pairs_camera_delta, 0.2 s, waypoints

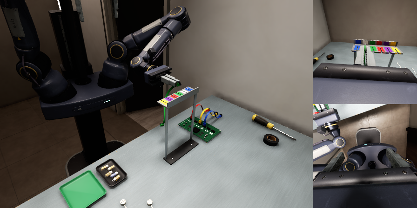R -200 -308 715, 1 84 54, -86 28 -43, 110. L 72 -81 781, 66 40 -63, -75 38 -55, 5. Camera 617, -1 -84 -53

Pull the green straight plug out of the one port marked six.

R: position x=+0 y=+0 z=+0 rotation rx=+0.0 ry=+0.0 rz=-0.1 | L: position x=-1 y=+1 z=-2 rotation rx=-1.1 ry=-0.3 rz=+0.4 grip=-5
